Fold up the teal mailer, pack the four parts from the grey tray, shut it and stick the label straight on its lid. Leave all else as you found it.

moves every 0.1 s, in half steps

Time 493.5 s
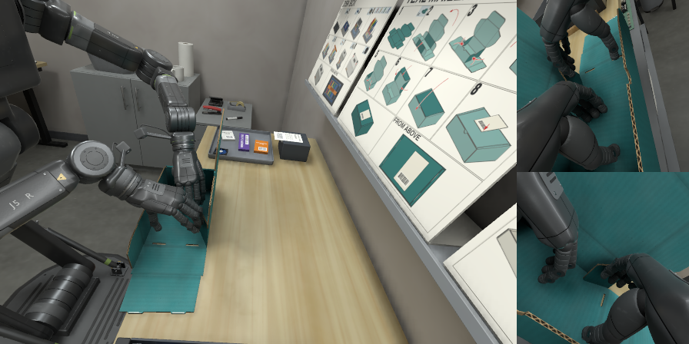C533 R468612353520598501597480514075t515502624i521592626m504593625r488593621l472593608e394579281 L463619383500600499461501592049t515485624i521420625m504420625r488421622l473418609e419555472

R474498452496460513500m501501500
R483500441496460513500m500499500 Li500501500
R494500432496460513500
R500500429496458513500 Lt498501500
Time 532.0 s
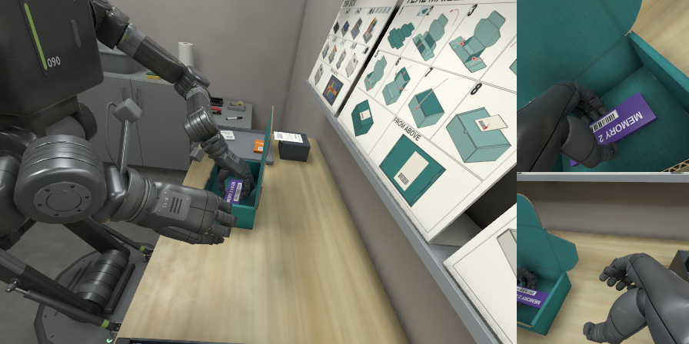C533 R486581332507579561599500489065t515507624i521587625m504587625r487587622l473589609e389555269 L498618393499600501400499508040t514481624i521426625m504426625r488426622l473429609e451563472

L499508501
L500506503
hold
hold
hold
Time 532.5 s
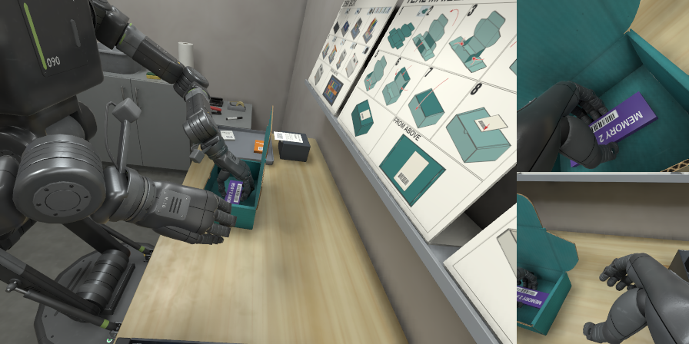C533 R486580332507579561599500489065t515507624i521587625m504587625r487587622l473589609e389555269 L498619393500600500400500509040t515482624i521426625m504426625r488426621l473429609e450564472

Lt500493499i500503500m500502500r500501500
L499498504499498501500t500499500i500499500m500500501r500500501
L499482504t500501500m500499500r500499500l500499500
L499462504t500501500i500498500m500498500r500498500l500498500
L500440503t500502500i500498500m500498499r500497499l500497500
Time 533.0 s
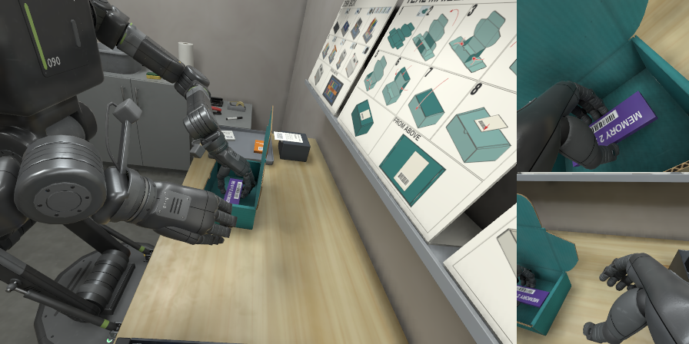C533 R486581332507579561599500489065t515507624i521587625m504587625r487587622l473589609e389555269 L498614394499600499400500508044t515483624i521424625m504424625r488424622l473428609e451563472

L497430503t500503500i500497500m500497500r500497500l500496500
L496426502t500505500i500495500m500495500r500494500l500492500e520468502
L496428504t500502500i500498500m500498500r500497500l500493500e520466505
L494436524t500506500i500493500m500494500r500493500l500489500
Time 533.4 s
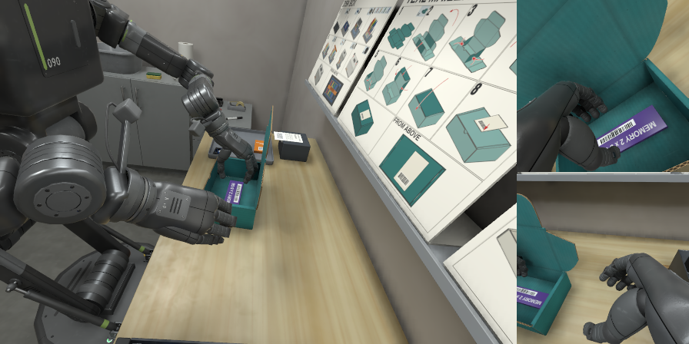C533 R486581332507579561599500489065t515507624i521587625m504587625r487587622l473589609e389555269 L498601394500600500400500508052t514487624i521420625m504420625r488419622l473419609e454557474

L492448550t501510500i500489500m500489500r500489500l500491500
L491466575500504500500t501515500i500484500m500484500r500485500l500485497
L490482591500510500500t500517500i500487501m500483500r500484500l500486495
L489494595500512500500e463478594
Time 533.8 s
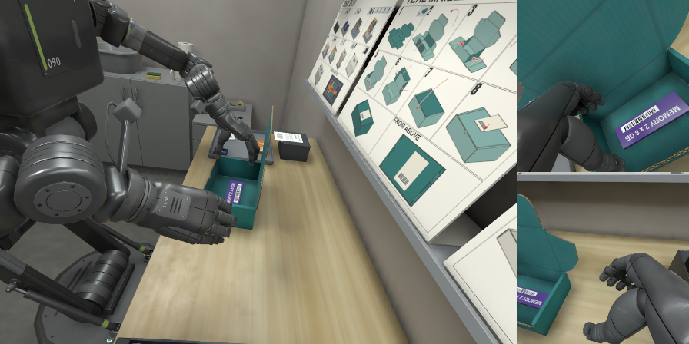C533 R486580332507579561599500489065t515507624i521587625m504587625r487587622l473589609e390555269 L496595409500600500401500512088t515505625i521402626m504402625r488401622l473402606e451554486

L491496595500512500500i500494500r500494500
L491494595501512501500
L491496595501514501500l499498499
L496496599500518500500
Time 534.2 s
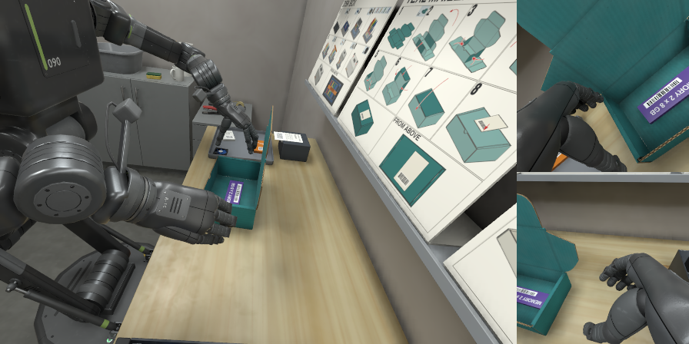C533 R486581332507579561599500489065t515507624i521587625m504587625r487587622l473589609e389555269 L494594427500600500402500521095t515508624i521398625m504399625r488398622l472400605e442549504

L502498605500520500500
L506500606499522501500
L507500607499522501500e432456565
L506500606500524500500e433454558
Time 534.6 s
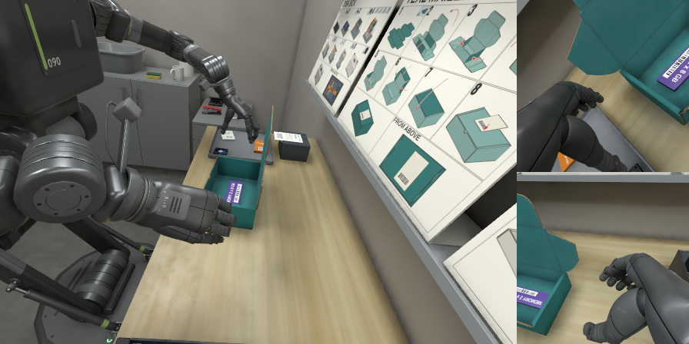C533 R486580332507579561599500489065t515507624i521587625m504587625r487587622l473589609e389555269 L495594448499600500406499535095t515508624i521398625m504399625r488398622l472399604e428541519

L507500604500524500500e438454549
L507500604500524500500
L504500602500524500500
L491504584500530500500
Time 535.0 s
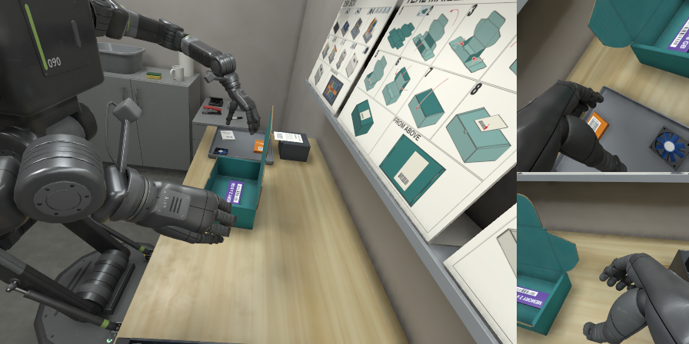C533 R486580332507579561599500489065t515507624i521587625m504587625r487587622l473589609e389555269 L496594468499600500414499551095t515508624i521398625m504399625r488398622l472399604e416534528

L479508562500536500500
L471512547500540500500
L469512545500540500500
L469512545500540500500
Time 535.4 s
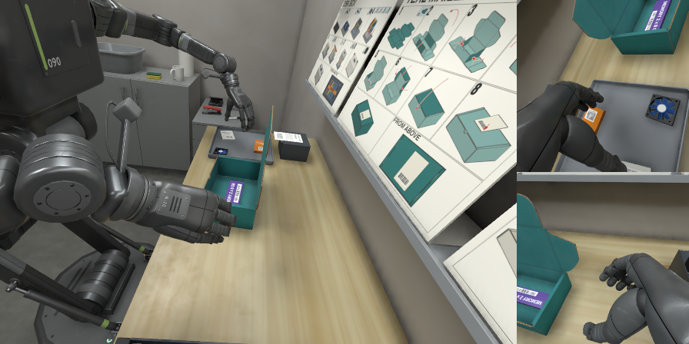C533 R486580332507579561599500489065t515507624i521587625m504587625r487587622l473589609e389555269 L491597478500600500430500571095t515508624i521398625m504399625r488398622l472399604e409531531

L469510545500540500500
L469512545500542500500
L469510545500542500500
L469512545500542500500
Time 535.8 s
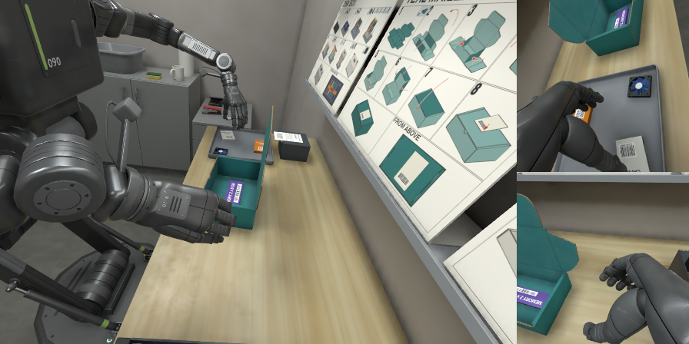C533 R486580332507579561599500489065t515507624i521587625m504587625r487587622l473589609e389555269 L485599487500600500452500588095t515508624i521398625m504399625r488398622l472399604e406530532

L472510545500540500500
L472512545501540501500
L472510542501538501500
L483506528500526500500
